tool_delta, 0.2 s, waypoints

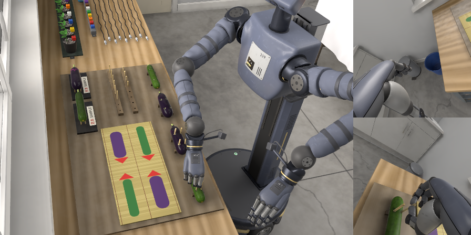R 153 1196 898, 3 99 -10, 1 -10 -99, 0, tips 18 37 106, 19 54 108, 6 43 70, -10 41 62, -22 39 56. L 347 1070 713, 0 100 0, 76 0 65, 96, tips 15 12 123, 21 -106 124, 4 -106 125, -13 -107 122, -28 -104 102. Base. Camera 2042, 4 69 72, 100 -6 0

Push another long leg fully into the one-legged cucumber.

R500500500t502511495i502490494m500500500r500500500l500500500 L500500500 B500500500
